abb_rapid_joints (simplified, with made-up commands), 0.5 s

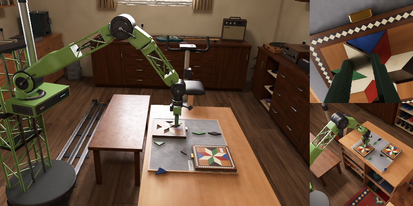R joints -11 57 85 0 37 -2, 965 179 44, 0 0 -100, 22 -98 0, 30. Torso joints 686. Base. Camera 1243 -1198 831, -27 87 -42, 95 30 2
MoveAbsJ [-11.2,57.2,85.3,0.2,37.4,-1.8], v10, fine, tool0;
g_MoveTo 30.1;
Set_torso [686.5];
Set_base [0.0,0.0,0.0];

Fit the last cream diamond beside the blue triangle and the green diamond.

MoveAbsJ [-11.1,57.4,85.7,0.4,37.0,-3.1], v20, fine, tool0;
g_MoveTo 24.4;
Set_base [-0.1,0.1,0.0];
